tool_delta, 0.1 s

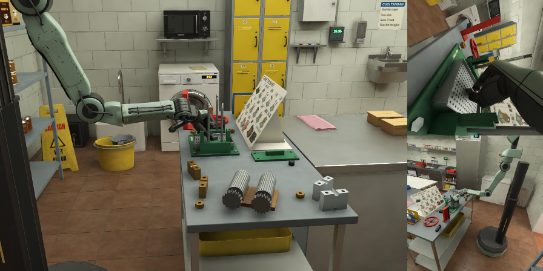R 37 552 1545, 59 80 14, 3 -19 98, 0, tips 21 48 148, 23 65 150, 8 54 76, -14 52 67. Base. Camera 1460, 0 33 94, 100 0 0

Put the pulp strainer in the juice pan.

R501500501500500500500t508519492i503481492m500499500r500500500 B500500500
